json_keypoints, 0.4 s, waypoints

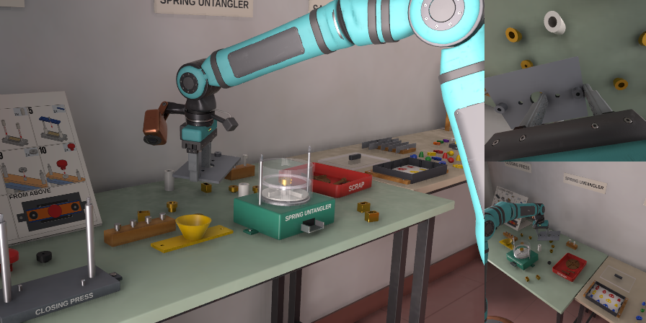R 795 154 71, 11 -10 -99, -48 87 -14, 67. Camera -207 982 396, 70 -68 -23, -69 -72 2
{"arm": {"points": [781.5, 166.0, 189.8, 816.0, 116.0, 77.5, 774.4, 191.6, 64.9]}}

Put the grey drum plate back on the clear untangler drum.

{"arm": {"points": [734.0, 168.3, 286.5, 753.8, 122.3, 170.8, 728.7, 195.0, 163.4]}}
